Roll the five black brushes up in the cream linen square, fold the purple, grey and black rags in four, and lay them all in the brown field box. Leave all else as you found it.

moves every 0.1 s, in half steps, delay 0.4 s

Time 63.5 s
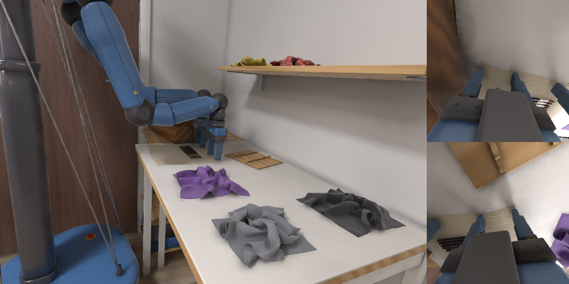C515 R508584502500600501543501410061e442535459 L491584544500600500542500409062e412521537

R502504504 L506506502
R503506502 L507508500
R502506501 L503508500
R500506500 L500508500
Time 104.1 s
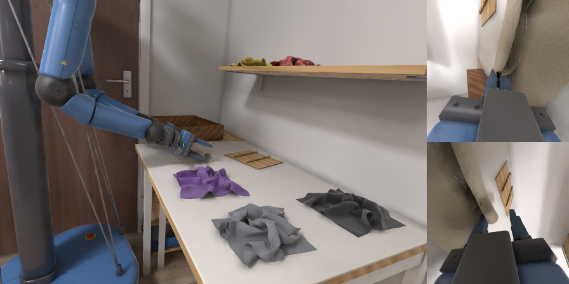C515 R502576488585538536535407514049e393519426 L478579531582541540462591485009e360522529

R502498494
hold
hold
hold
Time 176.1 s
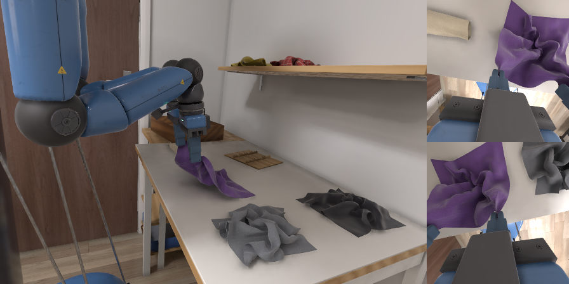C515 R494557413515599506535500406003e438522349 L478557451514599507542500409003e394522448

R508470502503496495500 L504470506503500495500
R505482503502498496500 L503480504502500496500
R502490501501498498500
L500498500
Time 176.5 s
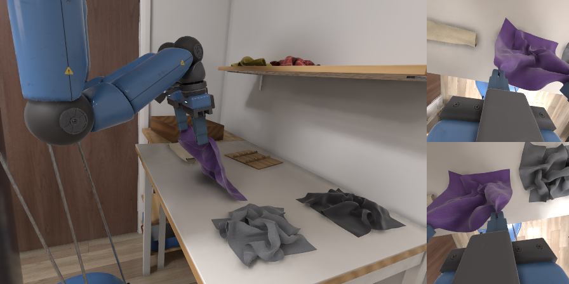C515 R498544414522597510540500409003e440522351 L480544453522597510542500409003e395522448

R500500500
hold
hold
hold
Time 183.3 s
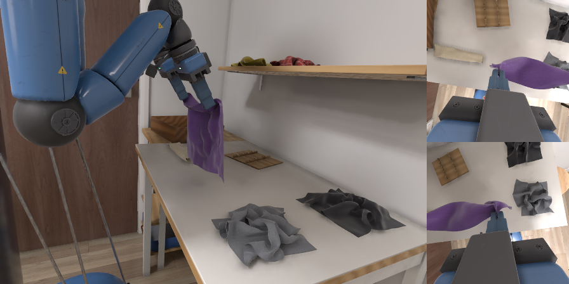C515 R499521410547586521542500409003e438522348 L478522457547586522543500410003e390522449

R502528501496500512500 L502528501495500511500
R507524504497498510500 L507524504496500512500
R511524505495498509500 L511524505497500510500
R514526507495500509500 L514528507495500509500
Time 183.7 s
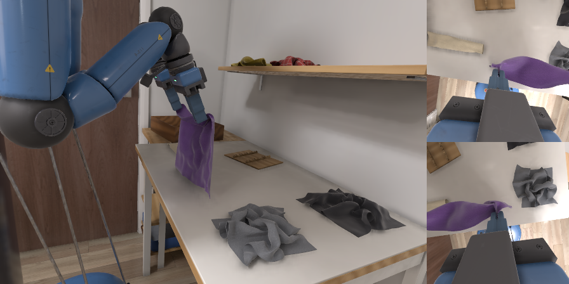C515 R496530408538591518542500409003e435522344 L474530455539591517542499409003e385522449

R519530507495500509500 L518530509495500509500
R528534512495500509500 L525534513495500509500
R537538516495500509500 L535538516495500509500
R541540521495500509500 L544540520495500509500
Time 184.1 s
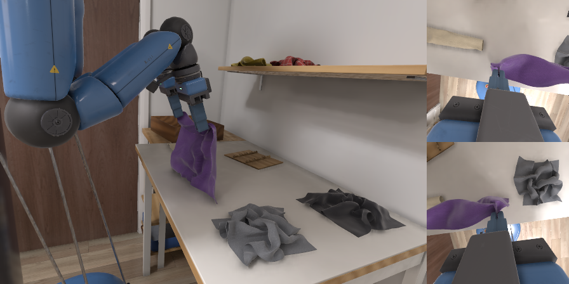C515 R497535409532594515543500410003e436522346 L475535456532593515542500409003e388522448

R547542522495500509500 L549540523495500509500
R549542523495500509500 L549540523495500509500
R547540522497500510500 L547540522497500510500
R544536520496500507500 L544538520496500507500
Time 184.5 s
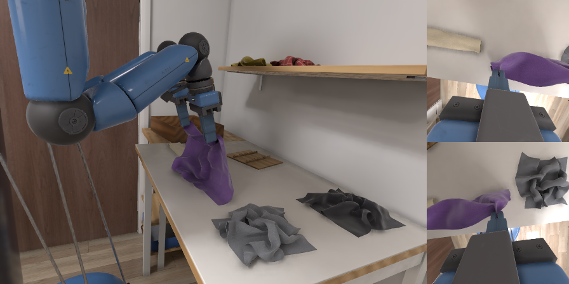C515 R504544412524596511542500409003e441522352 L482544459525596511542499409003e394522448

R540534518496500507500 L540534518496500507500
R538534517496500507500 L538534517496500507500
R540534518496500507500 L540534518496500507500
R540532518496500507500 L542532519496500507500
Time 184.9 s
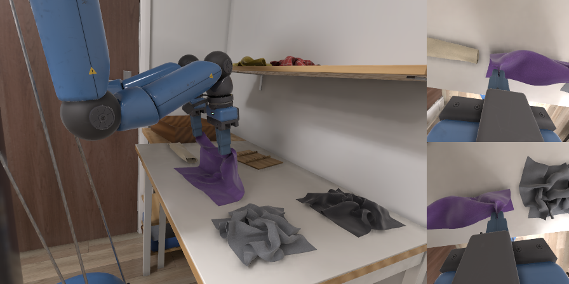C515 R515554417516598508542500409003e449521359 L493554464517598508542500409003e406522450

R540532518498500508500 L540532518496500507500
R537530519499500506500 L537530516497500505500
R532528516497500505500 L532528516497500505500
R526526511497500505500 L527524514497500505500
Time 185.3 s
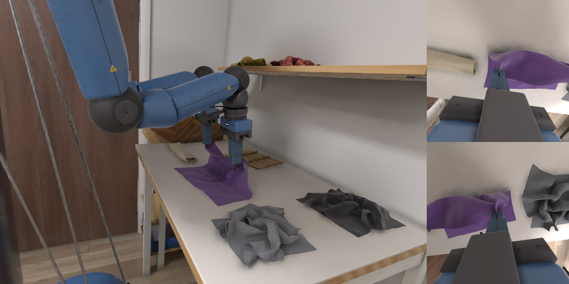C515 R523561421511599505542500409003e457519366 L502561468511599505542499409003e416519452

R520522508498500504500 L520522510497500505500
R511518505498498504500 L509520505
R500516500498498504500 L500516500501500503500
R489512495499500502500 L488512494500500504500
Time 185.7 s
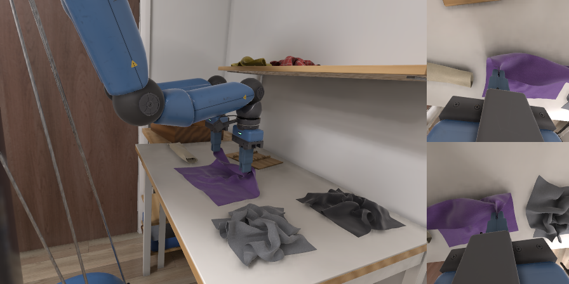C515 R531568425505600503542500409003e466516372 L509568472506600502542499409003e427516455

R478510491499500502500 L479510489498500504500
R471508487498500504500 L472510485
R465508484 L468508484499500502500
R465508484499500502500 L465508484
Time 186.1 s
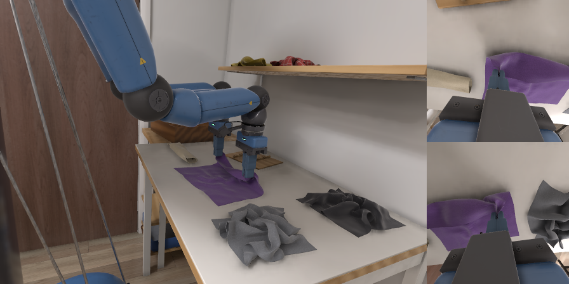C515 R533573426502600501542500409003e470514375 L511573473503600501542500409003e431514456

R465508484 L465508484499500502500
R465508484 L465508484
R464508482 L466508483
R463508481 L462508483
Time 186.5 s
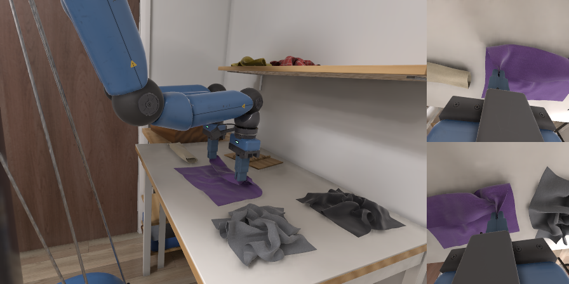C515 R526575423501600500542500409003e466516372 L505575470501600500542500409003e426516455

R462508483 L460508482
R462508483 L462508483
R465508484 L465506484
R474506489 L475504487
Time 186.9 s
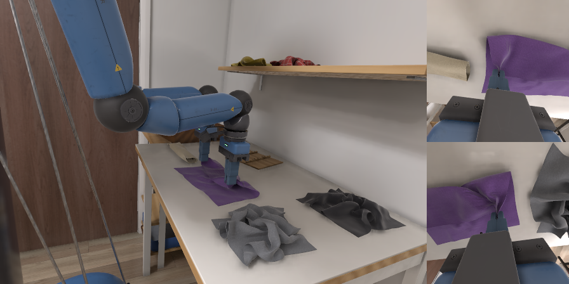C515 R519577419500600500542500409003e459519367 L497577466501600500542500409003e419519453

R484502492 L484504492
hold
hold
hold
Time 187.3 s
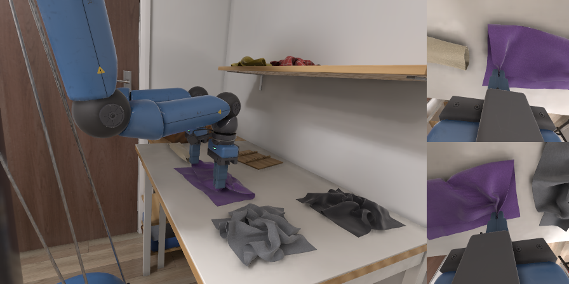C515 R511578416500600500542500409003e452521362 L489578463501600500542500409003e410521451

hold
hold
hold
L499498502
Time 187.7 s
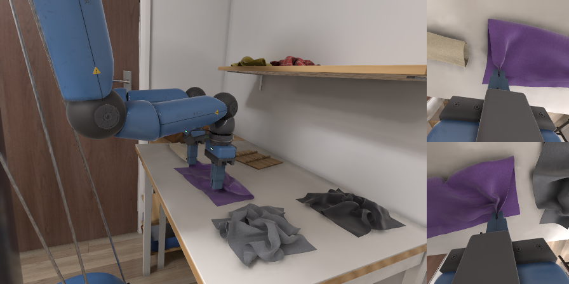C515 R510579415500600500542500409003e451521361 L488579462501600500542500409003e408521450

hold
hold
hold
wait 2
R498500499 L498500499
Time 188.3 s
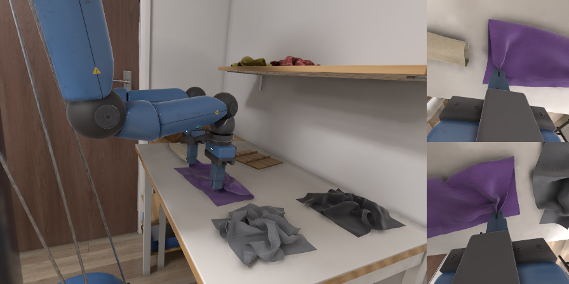C515 R510579415500600500542500409003e451521361 L488578462501600500542500409003e408521450

R498502499 L495502497500498500500
R497504496500496500500 L488504492500496500500
R496506494500494500500 L481506488500494500500
R496506491500494500500 L474506485500492500500
R496508491500492500500 L472508484499490502500
R496508491500492500500 L474510485499490502500
R495508493500494500500 L479510489500492500500
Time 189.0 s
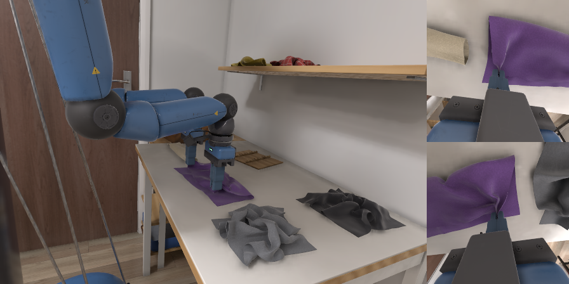C515 R509579415500600500544500410003e450521360 L486579461501600500544500410003e407521450

R496508495500494500500 L484508492500494500500
R497508496 L489508495499496502500
R496508498500498500500 L495508497500496500500
R498506499500498500500 L498506499
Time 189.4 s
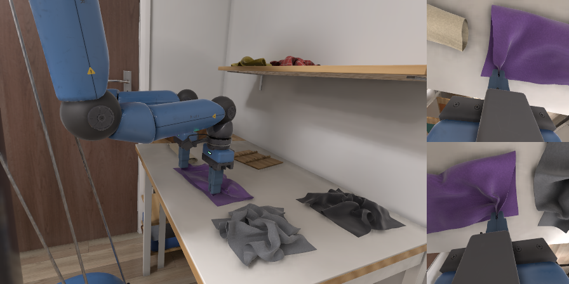C515 R508581413500600500548500412003e449521359 L481581458500600500549500413003e401522449

R498504499 L498504499
hold
hold
R500500500
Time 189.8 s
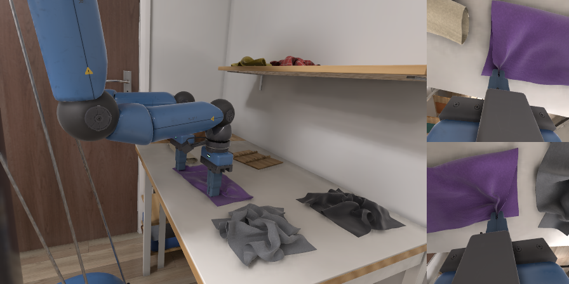C515 R507583412500600500551500414003e448522358 L478583457500600500553500415003e399522449

hold
R500500500500500500540 L500500500500500500540
R501500498500500500540 L499500502500500500540
R502500496500498500540 L498500504500498500540
R505500494500498500540 L497500505500498500539
R506498492500500500534 L494498508500500500500
R505498491 L494498508
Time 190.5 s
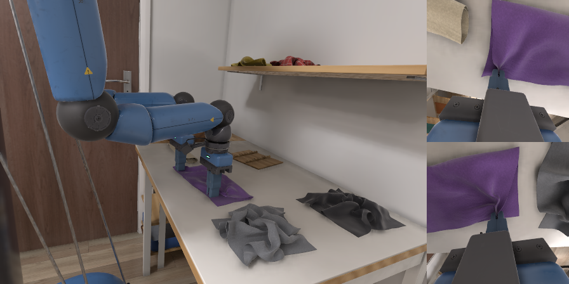C515 R507583412500600500551500414003e448522358 L478583457500600500553500415003e399522449

R505498491 L494500508
R506498492 L494498508
R505496494 L496496507
R503494495 L497496505
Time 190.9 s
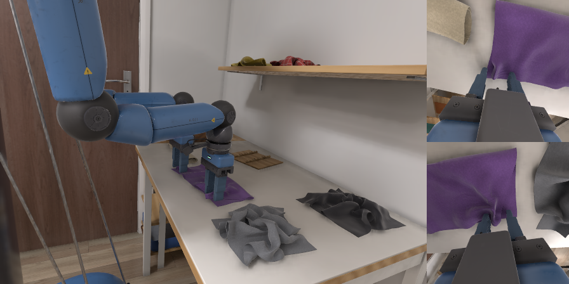C515 R508583411500600500552500414037e448522358 L478583458500600500554500416047e398522449

R503492495 L497492505
R504484493499500497500 L496484503501500498500
R502474492502500496500 L499474502503502495500
R499464493504500493500 L500462500504502493500
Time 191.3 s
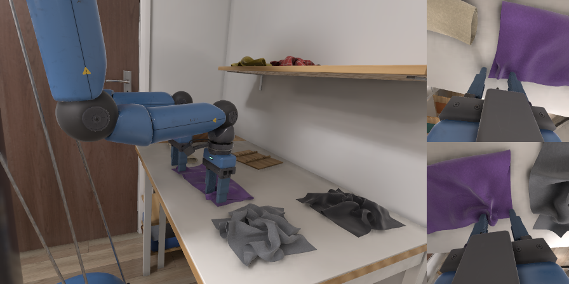C515 R509583409500600500552500414050e448522358 L476583460500600500553500415050e397522449

R499454493505502491500 L498454499506502492500
R499450493505502489500 L498450499507504490500
R499452493505502489500 L500452500505504489500
R496464494505502491500 L500464500505502491500
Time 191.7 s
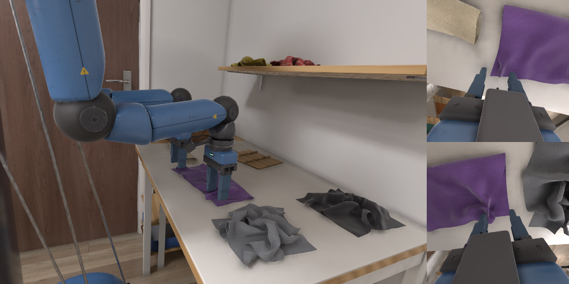C515 R510579408501600501552500414050e447522357 L476579460502600501553500415050e395522448

R499476497503500495500 L500476500505502496500
R501488498501500498500 L502486501
L502496501501500498500
R500500500
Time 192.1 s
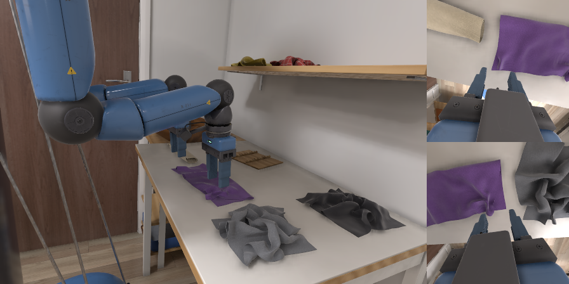C515 R510569406509599505550500414050e443522353 L476569460509599505551499414050e392522448

hold
hold
B500492500
B500479500
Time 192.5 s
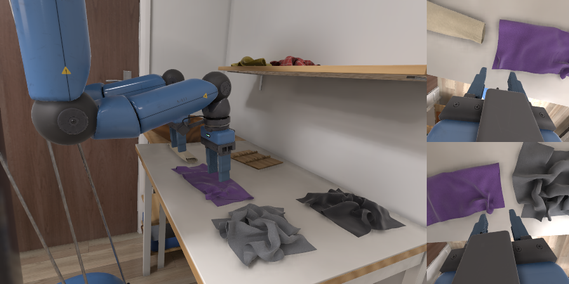C515 R510566405512599506550499413050e442522352 L476566460512599507550500413050e391522448

B500466500
B500459500
B500459500
B500466500
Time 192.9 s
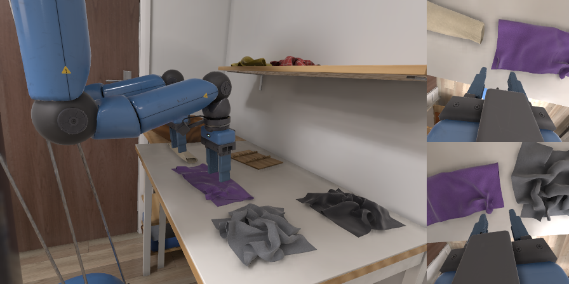C515 R510565404512599506550499413050e442522351 L476566459513599507550499413050e391522447

B500480500
hold
hold
hold
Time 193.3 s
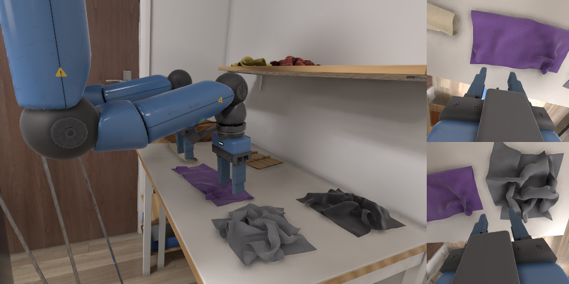C515 R518566387511599507550500413050e449522337 L484566442512599508550500413050e398522432

hold
hold
hold
hold
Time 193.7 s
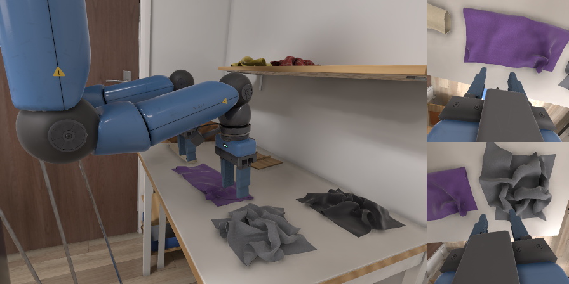C515 R519566386512599506550499413050e452522332 L485566441512599507550500414050e400522427

hold
hold
hold
R500500500500498500520 L501500498500500500521
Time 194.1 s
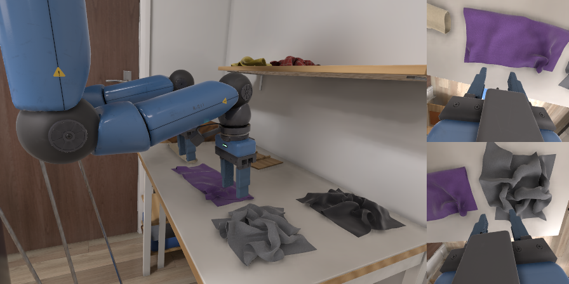C515 R519566385511599506550500413050e451522332 L485566440512599507550500413050e400522428

R502500501500496500500
R503498504500494500500
R504498506500490500500
R503498508497486501500 L502500501501500498500
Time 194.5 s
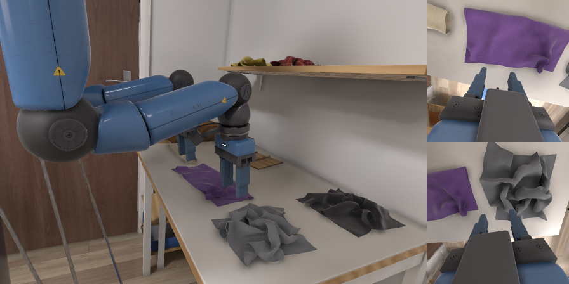C515 R519566386512599506550499414050e451522332 L485566440512599507550500414050e400522428

R503498511497484501500
R504496513498482499500 L501500498
R506496514498480499500 L502502496501500498500
R508496515497478501500 L504502497
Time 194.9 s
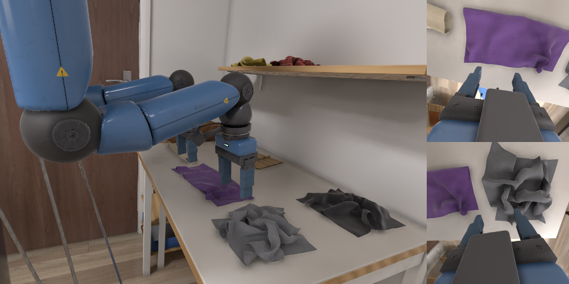C515 R520566386511599507554499416070e452522333 L485566440512599507550500414071e400522428

R508496515497474501500
R509496518498472499500 L503500499501500498500
R508496520498472499500 L503502499
R508496520497470501500 L503502499501500498500
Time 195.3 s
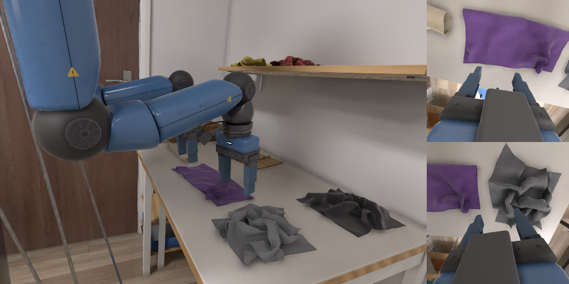C515 R521565389510599506567498426070e455522335 L486566440514599508550500414071e400522428

R508496520497468501500 L504502497501500498500
R507496522497466501500 L504502497501500498500
R509496522496466500500 L503502499501500498500
R509496522496466500500 L503502499501500498500
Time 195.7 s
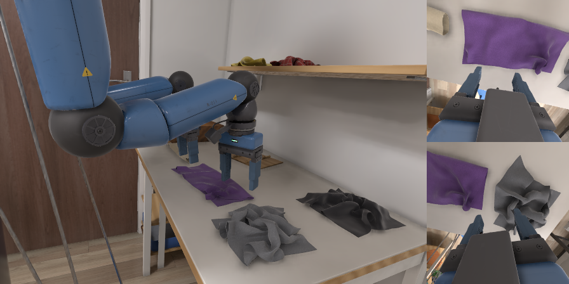C515 R523564393509599506581496442070e458522338 L487566439515599508550500414071e400522428

R508494524497464501500 L504502497501500498500
R506496523497464501500 L504500497501500498500
R507496522497464501500 L504500497501500498500
R507496522496466500500 L504502497501500498500
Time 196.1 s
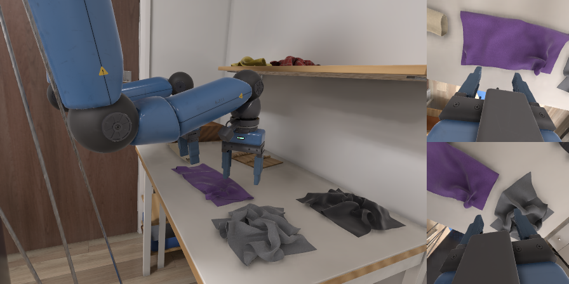C515 R525563398507600505594495465070e462521342 L487567439516598509550500413071e399522428

R508496524496466498500 L504502497501500498500
R507498522498466499500 L504502497501500498500
R505496521497466501500 L504502497501500498500
R503496520497466501500 L503502499501500498500
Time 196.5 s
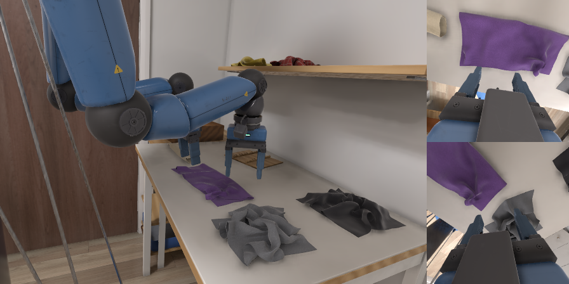C515 R526563403505600505600496492070e466519346 L488567439517598510550500414071e399522428

R505498521497468501500 L503502499
R503500520497470501500 L504502497501500498500
R503498517498470499500 L504502497
R501498516498472499500 L503502499
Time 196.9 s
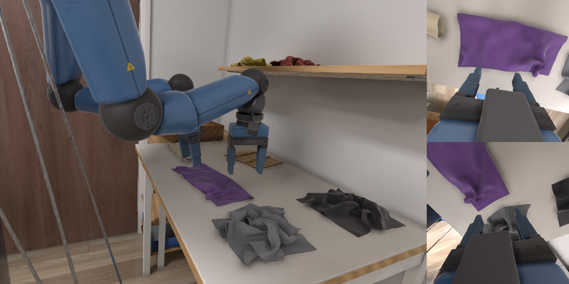C515 R528562408504600503598496518070e469518350 L489568438519598511550500414071e399522428

R503500517498474499500 L503502499
R502500519498472499500 L503502499
R500502518499472502500 L504502497
R500502518499472502500 L504502497
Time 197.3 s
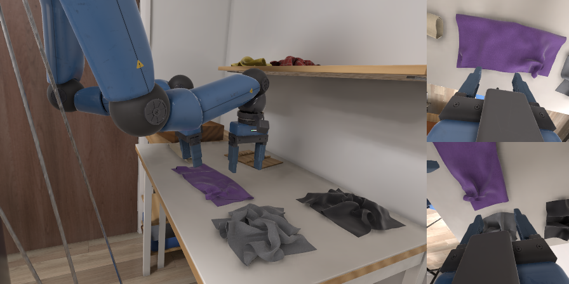C515 R528562412503600502592496539070e472516354 L490568438519597511550500414071e399522428

R500502518500472500500 L503504499501500498500
R499504520500470500500 L503504499
R499504520500470500500 L502502496
R499504520500470500500 L504502497
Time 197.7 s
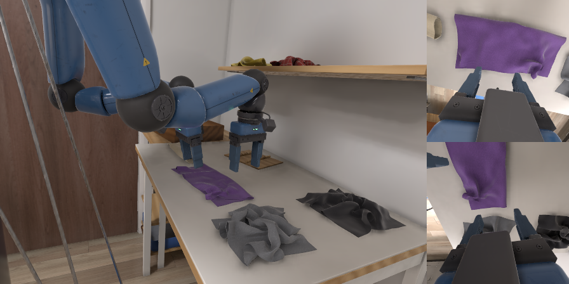C515 R529562416502600501580497559070e473515357 L491569437519597511550500414071e400522428

R499506520500470500500 L503504499
R499506520500470500500 L503504499
R499506520500470500500 L502504496
R499506520500470500500 L502504496
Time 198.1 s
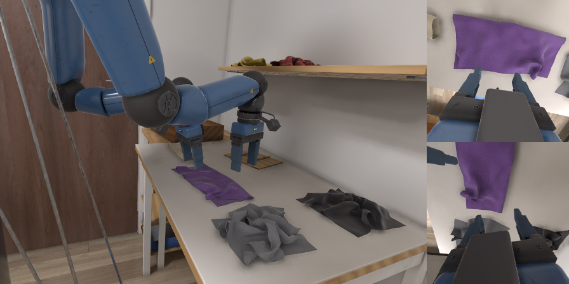C515 R529563421502600502565498576070e475514359 L491570437520597511550500414071e400522428

R497508519500470500500 L503504499
R496508521500470500500 L503502499500498500500
R498508521500472500500 L503504499
R497508519498472499500 L504504497
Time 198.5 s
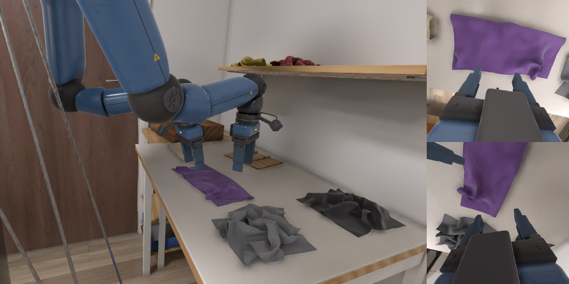C515 R528565425501600502545498589070e476512362 L492571436520597511550500414071e400522428

R497508519498472499500 L504504497
R497508519500474500500 L501504498
R495510518499474502500 L501506498
R495510518499474502500 L502506496
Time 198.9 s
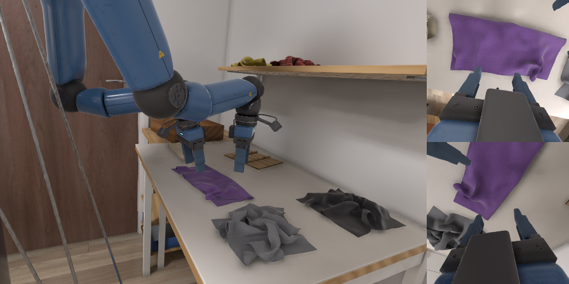C515 R528567429501600501524499597070e477510366 L492572436520597512551500414071e401522428

R495508518500476500500 L504504497501500498500
R494510515500478500500 L503504499
R494510517500478500500 L501506498
R494510517500478500500 L503506499
